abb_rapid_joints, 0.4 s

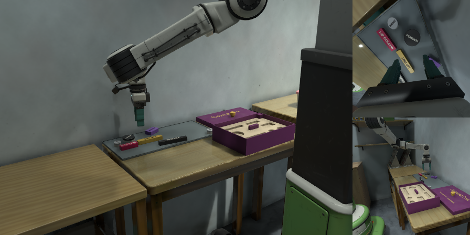R joints -76 63 96 86 -63 -83 84, 752 206 93, -1 0 -100, 99 -13 -1, 60. Torso joints 484. Base. Camera -523 523 535, 89 -33 -31, -36 -93 -2
MoveAbsJ [-76.0,62.6,96.4,85.5,-63.0,-82.8,84.4], vmax, fine, tool0;
g_MoveTo 60.1;
Set_torso [483.7];
Set_base [0.0,0.0,0.0];

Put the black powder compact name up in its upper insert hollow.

MoveAbsJ [-74.5,61.6,93.9,74.8,-62.9,-79.6,88.9], vmax, fine, tool0;
Set_base [0.2,-0.1,0.0];
